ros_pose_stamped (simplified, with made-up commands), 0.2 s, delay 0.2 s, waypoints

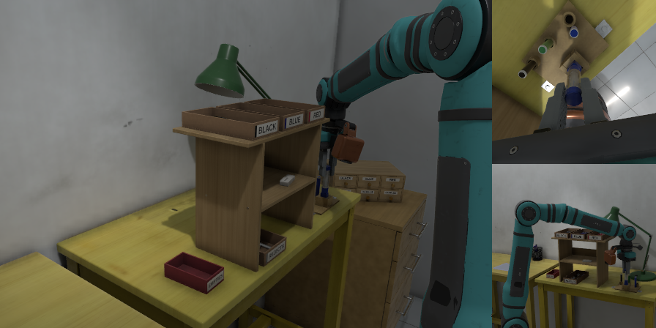R 699 1 109, 0 0 -100, 23 -97 0, 19. Camera -338 393 451, 95 -14 -29, -14 -99 4
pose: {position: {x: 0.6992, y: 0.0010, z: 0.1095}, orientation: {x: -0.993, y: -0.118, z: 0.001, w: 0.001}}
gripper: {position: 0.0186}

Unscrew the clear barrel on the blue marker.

pose: {position: {x: 0.6995, y: 0.0002, z: 0.1092}, orientation: {x: -0.888, y: -0.460, z: -0.003, w: 0.003}}
gripper: {position: 0.0117}
